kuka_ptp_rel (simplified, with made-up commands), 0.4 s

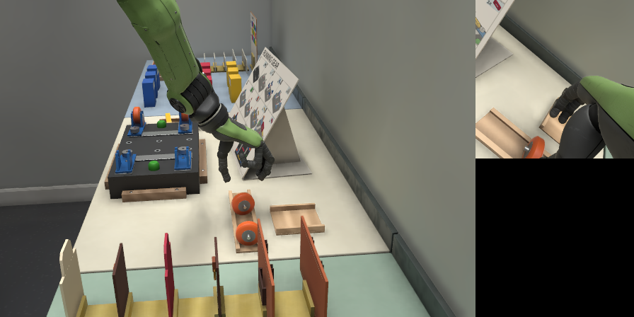R joints -54 63 83 -32 121, 153 -623 98, 0 0 -100, 36 -93 0, 57, tips 15 11 124, 24 82 125, 6 83 126, -10 40 66. Torso joints 886. Base. Camera -839 -790 566, 90 16 -39, 17 -99 -3

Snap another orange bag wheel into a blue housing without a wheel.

PTP_REL {A1 2.28, A2 -2.42, A3 -1.98, A4 1.41, A5 -3.86}
